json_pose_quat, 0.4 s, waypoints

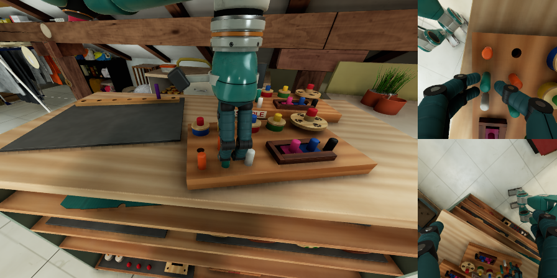R 360 -295 335, 0 0 -100, -98 21 0, 126, tips 0 -75 146, 12 74 147, -12 74 147. L 331 184 76, -2 -2 -100, 62 79 -3, 20, tips 0 19 145, 12 -18 146, -12 -19 146. Base. Head 46 36. Camera 169 63 237, 56 58 -59, 72 -70 0
{"right": {"position": [0.360, -0.295, 0.335], "rotation": [0.002, -0.630, 0.776, 0.002], "gripper": 0.126, "thumb": [0.000, -0.075, 0.146], "index": [0.012, 0.074, 0.147], "middle": [-0.012, 0.074, 0.147]}, "left": {"position": [0.331, 0.184, 0.076], "rotation": [0.005, -0.326, -0.945, 0.014], "gripper": 0.020, "thumb": [0.000, 0.019, 0.145], "index": [0.012, -0.018, 0.146], "middle": [-0.012, -0.019, 0.146]}, "base": [0.000, 0.000, 0.000], "head": [0.800, 0.627]}

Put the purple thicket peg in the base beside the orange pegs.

{"right": {"position": [0.360, -0.294, 0.335]}, "left": {"position": [0.335, 0.201, 0.102], "thumb": [0.000, 0.020, 0.145], "index": [0.012, -0.018, 0.147]}, "head": [0.798, 0.626]}
